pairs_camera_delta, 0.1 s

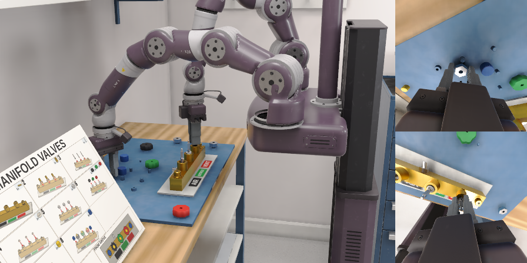R -9 26 1561, 2 95 30, -32 -28 91, 14. L -272 128 1477, 2 95 30, 73 -22 65, 34. Base. Camera 590, -2 -95 -30

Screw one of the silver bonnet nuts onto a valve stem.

R: position x=+0 y=+6 z=+2 rotation rx=-0.1 ry=+0.0 rz=+0.1 grip=-3 | L: position x=+0 y=-1 z=+0 rotation rx=+0.0 ry=+0.0 rz=-0.1 grip=-9 | base forward=+0 left=+0 turn_left=+0.0
